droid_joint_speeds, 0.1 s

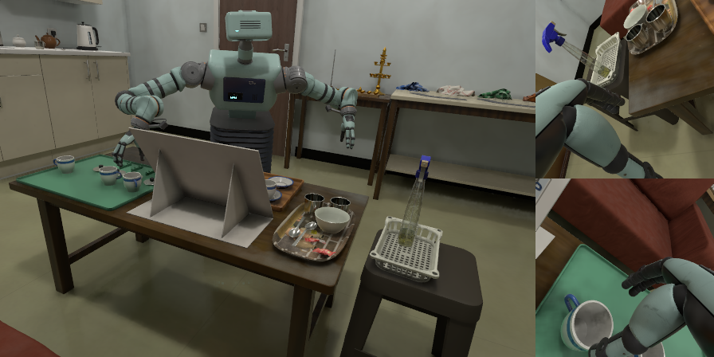R joints 46 69 -17 109 68 -110 115, 611 -398 116, 0 0 -100, 72 -70 0, 71, tips 13 -2 104, 18 81 105, 4 81 105. L joints -9 63 40 134 84 -83 48, 450 419 165, 0 0 -100, -100 0 0, 81, tips 13 11 103, 18 -89 104, 3 -89 105. Torso joints 19. Base. Camera 1735 -55 497, -93 11 -36, 10 99 6

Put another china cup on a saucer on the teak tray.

[-0.05, -0.09, -0.07, -0.07, -0.20, 0.14, -0.04, 0.12, 0.000, 0.000, 0.000, 0.000, 0.000, 0.000, 0.000, 0.000, 0.000, 0.00, 0.00, 0.00, 0.00, 0.00, 0.00, 0.00, 0.00, 0.000, 0.000, 0.000, 0.000, 0.000, 0.000, 0.000, 0.000, 0.000, 0.000, 0.000, 0.000, 0.00]
